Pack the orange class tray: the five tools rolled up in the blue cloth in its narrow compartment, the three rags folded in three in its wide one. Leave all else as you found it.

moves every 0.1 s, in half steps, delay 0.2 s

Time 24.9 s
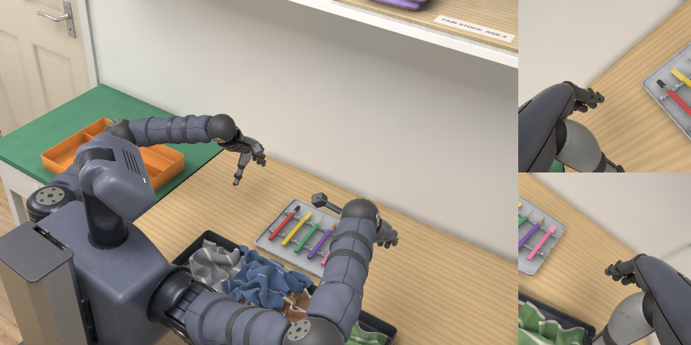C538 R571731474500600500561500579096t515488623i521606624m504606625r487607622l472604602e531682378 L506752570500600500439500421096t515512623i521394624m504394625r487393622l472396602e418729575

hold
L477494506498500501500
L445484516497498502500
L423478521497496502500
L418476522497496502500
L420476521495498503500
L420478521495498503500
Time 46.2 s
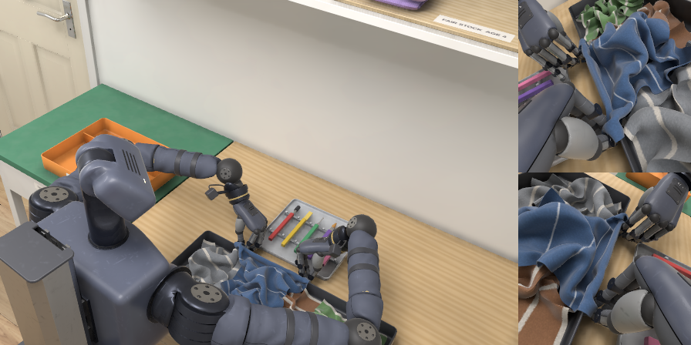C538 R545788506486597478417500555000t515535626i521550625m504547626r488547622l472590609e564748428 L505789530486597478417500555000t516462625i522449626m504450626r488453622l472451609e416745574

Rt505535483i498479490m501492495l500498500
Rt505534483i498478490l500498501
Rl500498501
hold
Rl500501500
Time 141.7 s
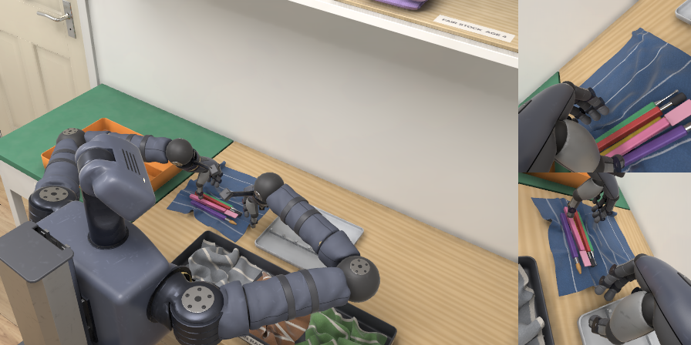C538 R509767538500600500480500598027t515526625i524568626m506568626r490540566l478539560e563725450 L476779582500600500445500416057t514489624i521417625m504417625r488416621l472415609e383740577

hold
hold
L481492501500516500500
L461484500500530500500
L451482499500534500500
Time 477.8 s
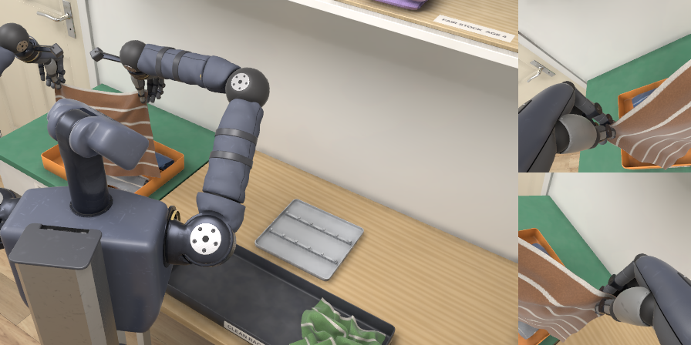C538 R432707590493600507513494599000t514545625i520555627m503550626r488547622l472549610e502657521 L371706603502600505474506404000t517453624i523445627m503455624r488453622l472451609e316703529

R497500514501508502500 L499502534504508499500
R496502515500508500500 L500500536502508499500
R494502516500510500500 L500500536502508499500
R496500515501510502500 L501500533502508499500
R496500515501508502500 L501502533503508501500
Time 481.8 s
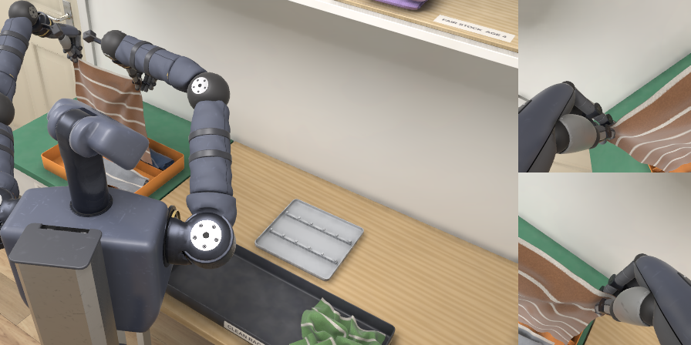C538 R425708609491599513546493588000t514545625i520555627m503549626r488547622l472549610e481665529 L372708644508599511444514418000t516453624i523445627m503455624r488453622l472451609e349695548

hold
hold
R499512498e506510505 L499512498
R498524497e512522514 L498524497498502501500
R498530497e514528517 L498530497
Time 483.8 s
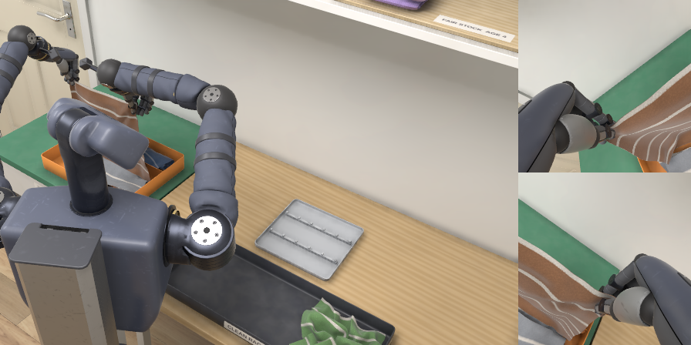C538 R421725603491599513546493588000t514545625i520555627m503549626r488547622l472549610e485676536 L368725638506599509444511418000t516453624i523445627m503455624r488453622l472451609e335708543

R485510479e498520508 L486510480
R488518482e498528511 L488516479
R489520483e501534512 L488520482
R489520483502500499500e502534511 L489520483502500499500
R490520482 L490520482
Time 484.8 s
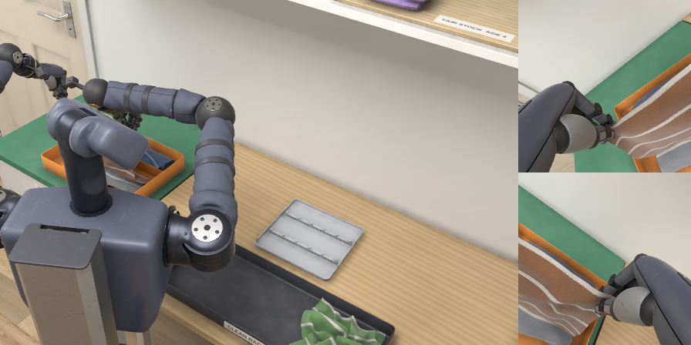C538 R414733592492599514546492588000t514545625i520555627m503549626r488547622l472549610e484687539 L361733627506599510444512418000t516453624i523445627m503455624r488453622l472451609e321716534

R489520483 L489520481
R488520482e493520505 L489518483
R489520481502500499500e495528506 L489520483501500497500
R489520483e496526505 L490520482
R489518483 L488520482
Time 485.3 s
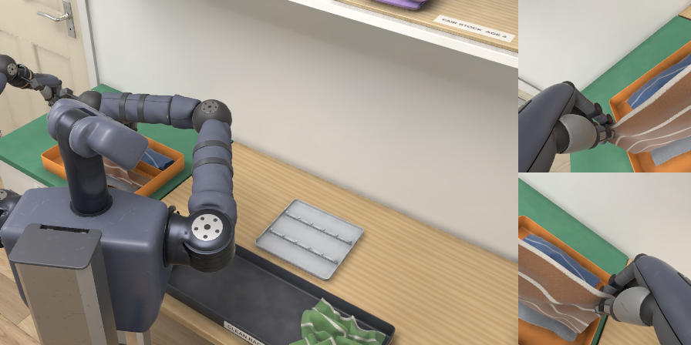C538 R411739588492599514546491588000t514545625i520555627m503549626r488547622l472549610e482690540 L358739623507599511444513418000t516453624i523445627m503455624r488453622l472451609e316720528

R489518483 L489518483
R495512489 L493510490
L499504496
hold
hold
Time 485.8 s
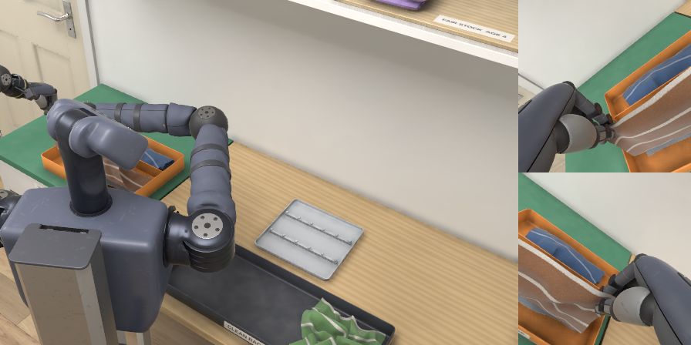C538 R408744584493599515546490588000t514545625i520555627m503549626r488547622l472549610e480694541 L355744619508599511444514418000t516453624i523445627m503455624r488453622l472451609e311722523

hold
hold
hold
hold
R506504508 L506504508
R511508517 L511508517
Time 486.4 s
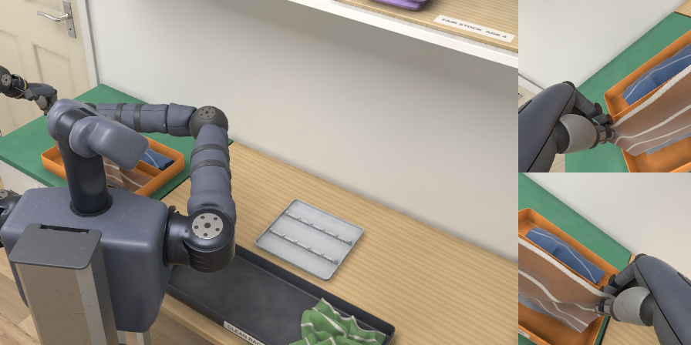C538 R408744584493599515546490588000t514545625i520555627m503549626r488547622l472549610e480694541 L355744619508599511444514418000t516453624i523445627m503455624r488453622l472451609e311722523

R515512521 L515510521
R515512521 L516510520
R514510520503500501500 L515510519
R514508520e514516503 L514510520
R512512518e511530505 L512514518503500501500
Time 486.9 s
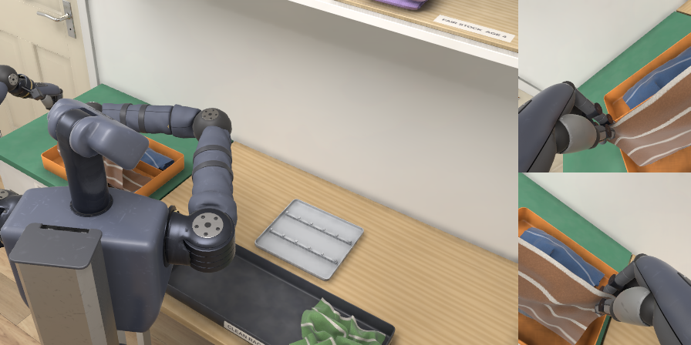C538 R411746588493599515546490588000t514545625i520555627m503549626r488547622l472549610e482696541 L359746623508599511444513418000t516453624i523445627m503455624r488453622l472451609e315723527

R512518518e508530504 L512518518
R512520518e508516502 L512520518
R511520517 L511520517
R513520515502500499500 L511520517502500499500
R513520515 L511520517
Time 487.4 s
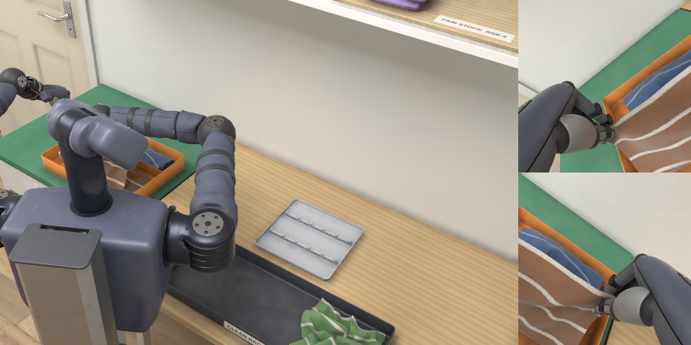C538 R415751593492598516546489588000t514545625i520555627m503549626r488547622l472549610e485702542 L362751628508599512444514418000t516453624i523445627m503455624r488453622l472451609e319724531

R511520517 L511520517
R511520517 L511518517502500499500
R511518517502500499500 L512518518
R511518517 L511518517
R511520517 L511520517
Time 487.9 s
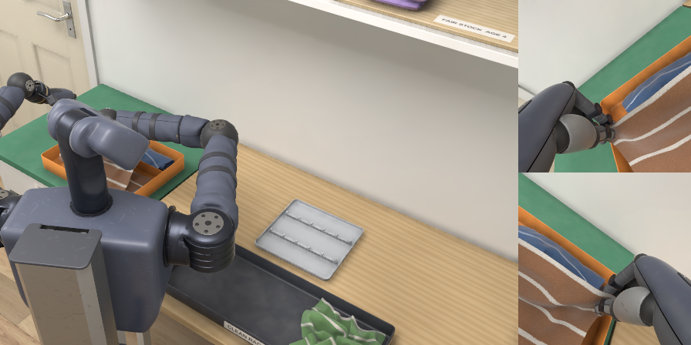C538 R418756598493598516546489588000t514545625i520555627m503549626r488547622l472549610e487705542 L365756633509599513444516418000t516453624i523445627m503455624r488453622l472451609e323727534

R512520518503502501500 L511520517
R512520518 L514520517502500499500
R513520515 L511520517
R513520515 L511520517
R511518517502500499500 L511518517502500499500
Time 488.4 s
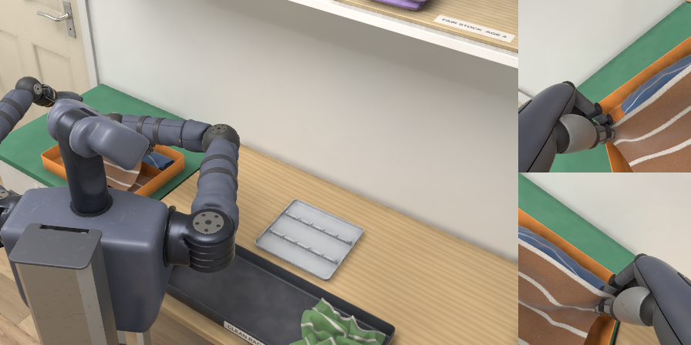C538 R421762603493598518546487588000t514545625i520555627m503549626r488547622l472549610e488708542 L368762638509599513445516418000t516453624i523445627m503455624r488453622l472451609e328729537

R511518517 L511520517
R510518515 L510518515
R507512510 L507510510
L502502503
hold
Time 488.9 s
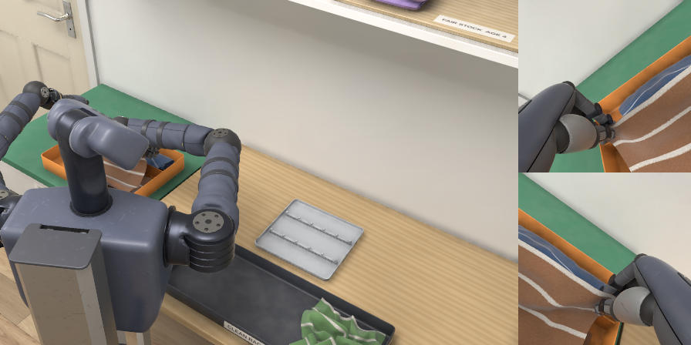C538 R424767607494598518546487588000t514545625i520555627m503549626r488547622l472549610e489711542 L371767642510599514445517419000t516453624i523445627m503455624r488453622l472451609e334730540

hold
hold
hold
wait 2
R505502507 L505500507
R510504515498500501500 L510504515499500503500
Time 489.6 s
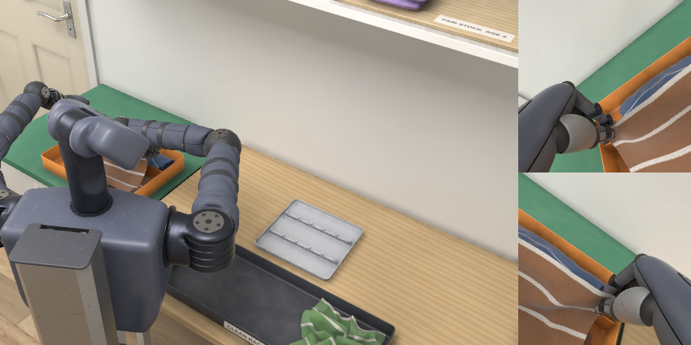C538 R424767607494598518546486588000t514545625i520555627m503549626r488547622l472549610e489712542 L371767642510599514445517419000t516453624i523445627m503455624r488453622l472451609e335731540

R514504517e503498501 L514504520
R514504517497500502500e503498501 L514504520497502502500
R512504518e504498499 L511502517
R510504515498500501500 L510502515498500501500e529484514
R507502510 L507502510
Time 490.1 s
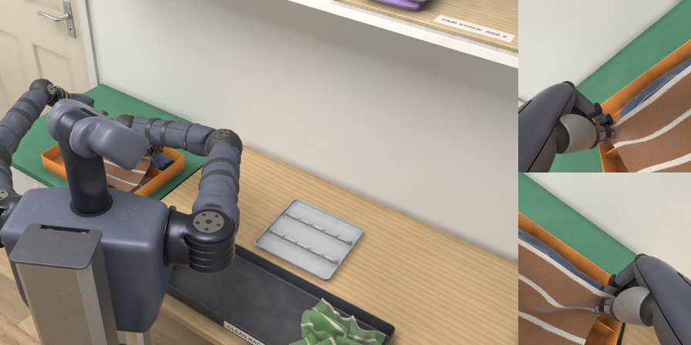C538 R427768611493598516546489588000t514545625i520555627m503549626r488547622l472549610e489712542 L374768647509599512444515419000t516453624i523445627m503455624r488453622l472451609e341729544

hold
hold
hold
hold
hold
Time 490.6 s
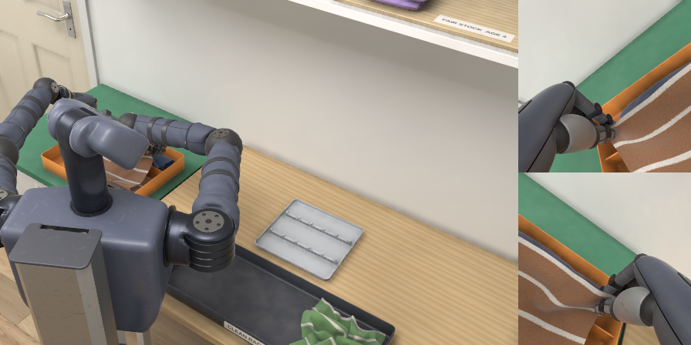C538 R428769613493598516546489588000t514545625i520555627m503549626r488547622l472549610e489711542 L375769648508599512444514418000t516453624i523445627m503455624r488453622l472451609e345727546

L499498498
hold
hold
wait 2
R497502492 L497502492
R491504487 L493504486
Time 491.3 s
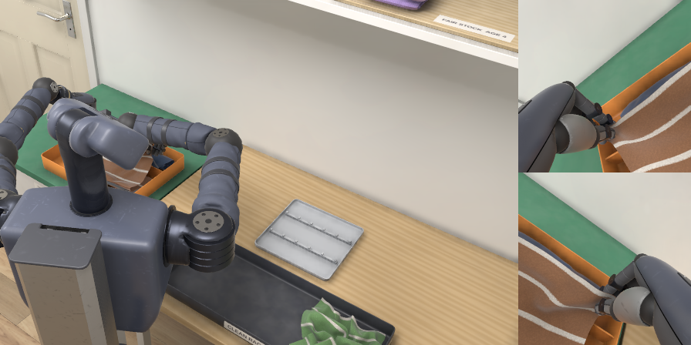C538 R428769613493598516546489588000t514545625i520555627m503549626r488547622l472549610e489711542 L375768648508599512444514418000t516453624i523445627m503455624r488453622l472451609e345727546

R488504482 L488506482
R488504482 L488504482
R488504482502500499500 L489502481503500498500
R488502479505500497500 L488502479507500495500
R487500477509500496500 L485500479507500495500
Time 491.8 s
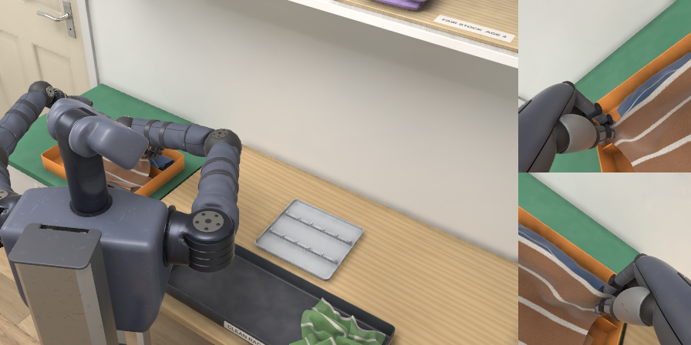C538 R425770609493598516546489588000t514545625i520555627m503549626r488547622l472549610e489712542 L372769644508599512444515418000t516453624i523445627m503455624r488453622l472451609e339729543

R485500479509500496500 L485500479508500494500
R486506480512500492500e486512500 L486506480512500492500
R489512481513500491500e487520499 L488512482512500489500
R488516482516500491500e489526498 L488516482514500488500
R488516482516500491500e484524499 L489516481515500490500
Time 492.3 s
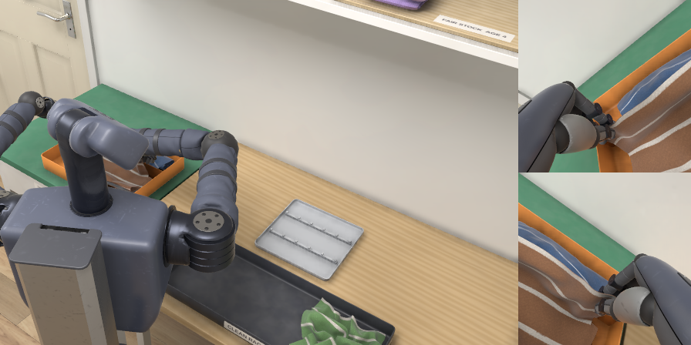C538 R422771604498597525545478587000t514545625i520555627m503549626r488547622l472549610e487713542 L369770639514597521445525420000t516453624i523445627m503455624r488453622l472451609e329734535

R486516480516500491500e482526498 L488516482515502490500
R489514481516500491500e483528497 L488514482515502490500
R490516482513500494500e488524496 L489514483513500491500
R490516485511500495500e489526495 L490516485510500493500
R491514487509500496500e489526495 L493516486508500494500
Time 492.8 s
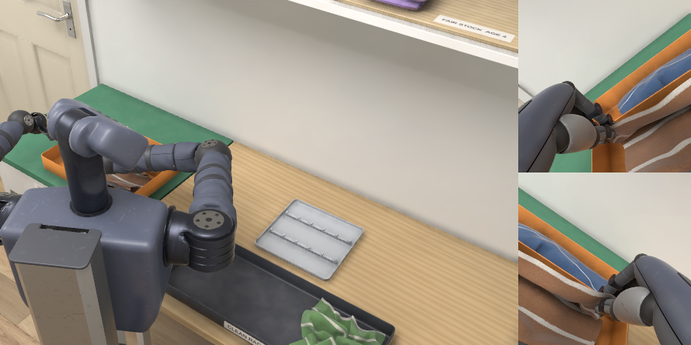C538 R419775600505592539542463583000t514545625i520555627m503549626r488547622l472549610e483720542 L366774635523591534448541425000t516453625i523445627m503455624r488453622l472451609e321741526

R491516487508500497500e489526495 L491516487507500495500
R493516486508500497500e489526495 L493516486507500495500
R490516485509500496500e488526493 L493516486508500494500
R490516485508500494500e487528492 L491514487508500494500
R494514487508500494500e485526493 L491514487507500495500
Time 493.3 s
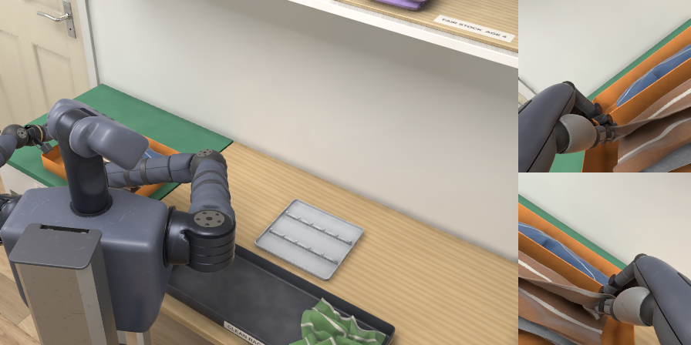C538 R417779596508588547541455579000t514545625i520555627m503549626r488547622l472549610e480727541 L364779631527587540450549428000t516453625i523445627m503455624r488453622l472451609e318746520

R497508492 L494508492
R498502497
L500500500
hold
hold
R497500495 L497500495
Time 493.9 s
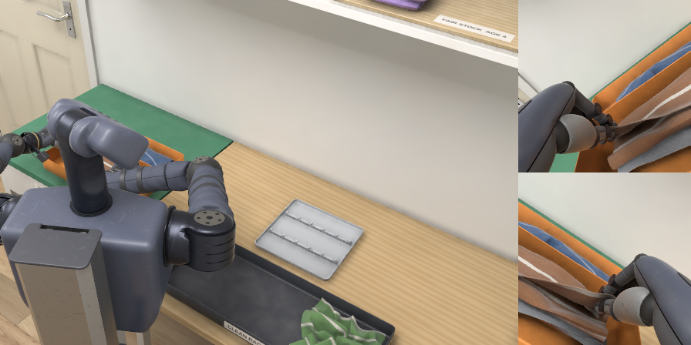C538 R415781594510586550540450577000t514545625i520555627m503549626r488547622l472549610e477731539 L362781629529585544452553430000t516453625i523445627m503455624r488453622l472451609e317749516

R494502492e497516495 L496500491
R493502490e498522494 L494500487
R496500491e497518495 L495500489
R497500492e498510497 L497500495
hold
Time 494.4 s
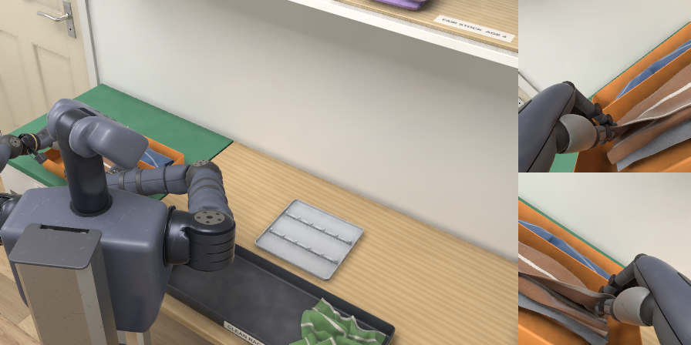C538 R414781592511586550540450577000t514545625i520555627m503549626r488547622l472549610e477734539 L361781627529585544452553430000t516453625i523445627m503455624r488453622l472451609e316749514

hold
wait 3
Rt505531485i499481492m502492495r499501500l500501500 Lt502471485i496521491m502504497r500498500l500499500
Rt503513494i500494497m501502498r499507500l499506500 Lt500489495i497510496m501496500r499492500l498493501
Rt501491499i499506499m501511500r500514500l499518501 Lt499511500i498495498m500488501r500488500l499488500
Rt500484500i497509499m501511500r500516500l500514500 Lt498520501i499491499m499483502r500485500l500486500
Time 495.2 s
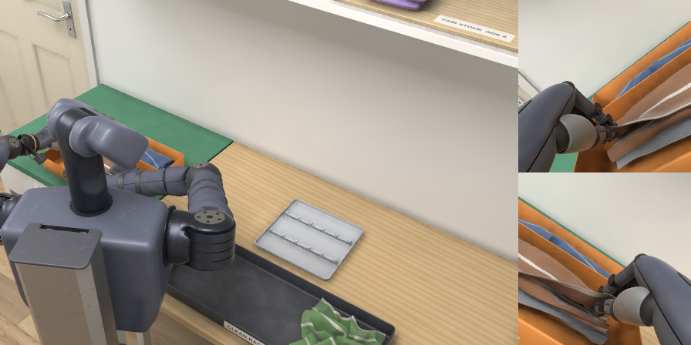C538 R414781592510586550540450577000t515546625i523554627m503550626r487548622l472550610e477735538 L361781627530585543452553430000t517453625i523445627m504454624r488452622l472450609e315749514

Rt500480500i498511499m501513500 Lt499520500i499490498m501483501
Rt500487500i500507499r500506500l502505499 Li499492499m501488500r500493500l500493500
Rt500495500i500503500m500504500 Lt500504500i499497500m501496500l501496500
Ri500499500 L499500498t500499500i500501500
Rt500501500m500499500 Lr500499500
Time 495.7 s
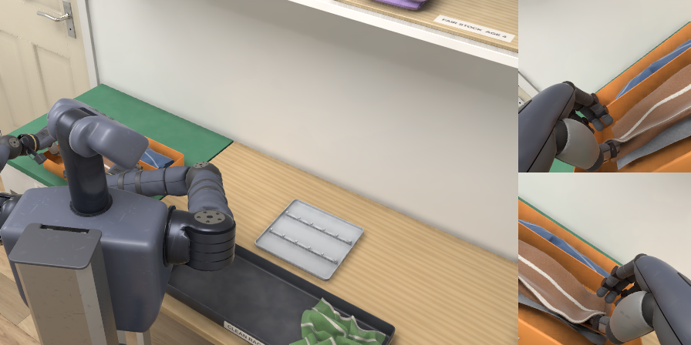C538 R414781592511586550540450577023t515528624i521566625m505566625r487565622l472566609e477735538 L361781627530585544452553430023t515472624i521434625m504434625r487436622l471434610e315749514

Rt500501500 Lt500499500i500501500m500501500
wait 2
R501494497 L498494497
R499484491e501512497 L494484492
R497476485e505522494 L492476488
R496474483e504516495 L493472486
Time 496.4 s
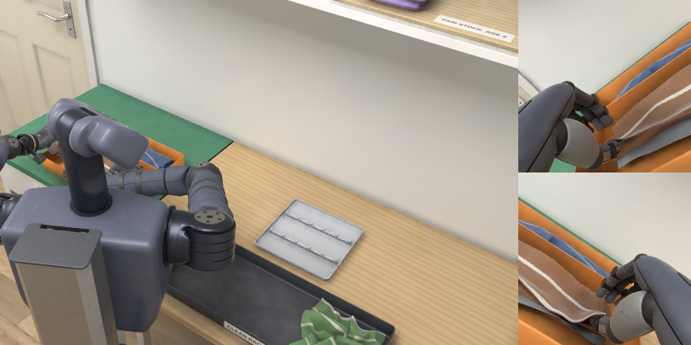C538 R414780591510586550540450577021t515529624i521565625m504565625r487565622l473568609e477735538 L360780626530585544452553430022t515472625i521435625m504435625r487435622l472433610e315749513

R497472485 L493472486
R497474485 L491474487
R497466492495502503500 L496468491494500502500
R497454502482502510500 L508454497484502509500e489452520
R497444514475500513500e508464512 L513444505477500516500
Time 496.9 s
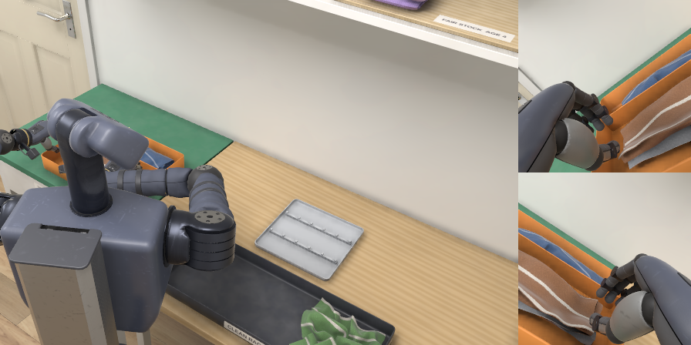C538 R413773587510586550540450577021t515529624i521565625m504565625r487565622l473568609e478737538 L358773623529585543452552430022t515472625i521435625m504435625r487435622l472433610e310744510

R499442516473500514500e510450515 L513440508476500519500
R499442516473500514500e507444514 L513442505475500517500
R496444515473500514500e508442512 L512442504474500518500
R496456512479500512500e506454508 L511454505480500514500
R499478506 L505478504490500507500
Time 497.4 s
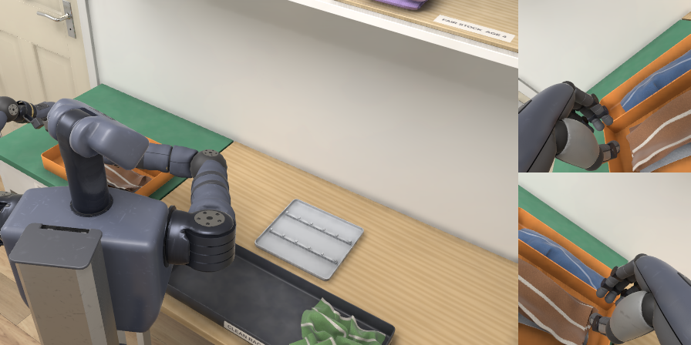C538 R411759590500596528545475586021t515529624i521565625m504565625r487565622l473568609e480727541 L361759623517596524446529421022t515472625i521435625m504435625r487435622l472433610e311732519

L500496500
R499500498500500500500
R499500498
B500500497
B500500487
